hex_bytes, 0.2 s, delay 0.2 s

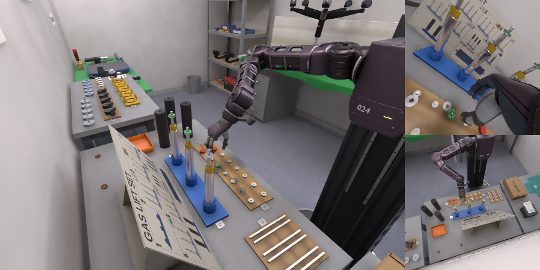R 46 466 624, 0 100 0, -93 0 -38, 35, tips 12 15 105, 20 63 105, 6 63 106, -8 34 55, -18 33 50. Base. Camera 561, -1 54 84, 100 2 0

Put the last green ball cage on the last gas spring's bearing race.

7F67FE836801805829916800800800800800800800800800800800800800800800800800800
